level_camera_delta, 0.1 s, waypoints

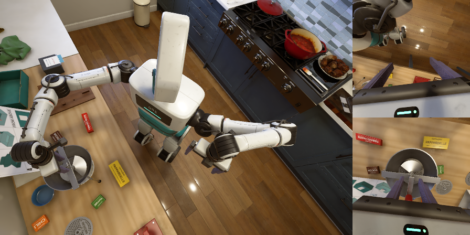R -391 851 115, -1 100 -2, 53 -1 -85, 50. L 219 700 123, 0 100 0, 83 0 -56, 128. Base. Camera 1089, 14 90 42, 99 -16 0

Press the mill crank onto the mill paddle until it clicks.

R510440510500500499540 L500500500 B500500500
